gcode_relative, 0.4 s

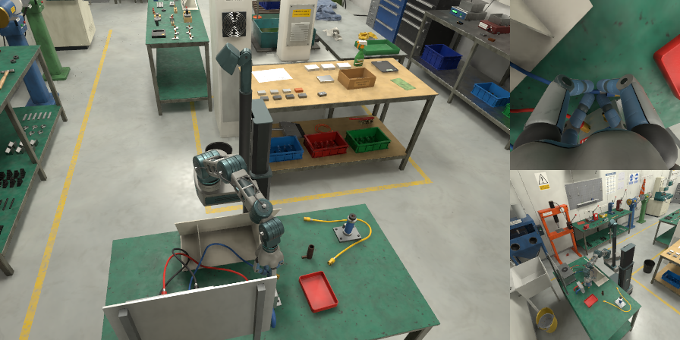R -67 636 63, -1 2 -100, -12 99 2, 14, tips 0 -16 156, 18 0 157, 0 17 157, -14 0 155. Base. Camera 194 1364 1271, -19 -73 -66, -98 22 4

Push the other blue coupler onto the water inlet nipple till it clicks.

G91 G1 X17.7 Y-7.9 Z15.9 A0.6 B0.4 C-19.1 S0.0
